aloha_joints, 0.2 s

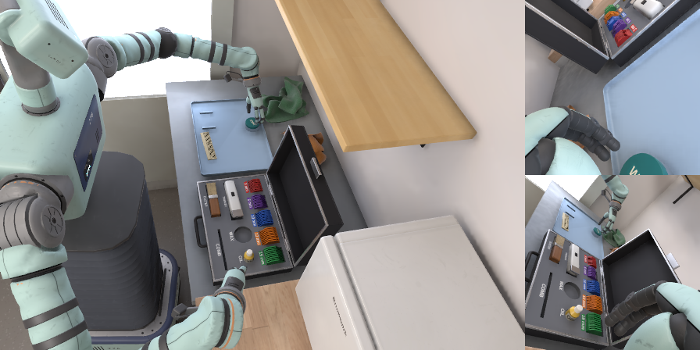R joints 25 54 6 110 129 -111 0, 421 -291 242, 3 10 -99, 35 93 11, 50, tips 13 8 105, 18 70 106, 3 71 105. L joints 36 64 -36 61 133 -76 -55, 500 434 61, 0 -1 -100, -47 88 -1, 51, tips 12 -7 105, 18 -71 106, 3 -71 105. Torso joints 289. Base. Camera 381 -592 1061, 11 60 -79, 99 -3 12
[0.635, 1.121, -0.622, 1.073, 2.314, -1.332, -0.962, 0.63, 0.012, -0.007, 0.105, 0.018, -0.071, 0.106, 0.003, -0.071, 0.105, 0.431, 0.951, 0.102, 1.919, 2.256, -1.936, -0.007, 0.62, 0.013, 0.008, 0.105, 0.018, 0.070, 0.106, 0.003, 0.071, 0.105, 0.289, 0.000, 0.000, 0.000]

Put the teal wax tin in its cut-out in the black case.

[0.634, 1.115, -0.623, 1.063, 2.308, -1.331, -0.970, 0.64, 0.012, -0.007, 0.105, 0.018, -0.071, 0.106, 0.003, -0.071, 0.105, 0.431, 0.951, 0.102, 1.920, 2.256, -1.936, -0.006, 0.61, 0.012, 0.008, 0.105, 0.018, 0.070, 0.106, 0.003, 0.071, 0.105, 0.289, 0.000, 0.000, 0.000]
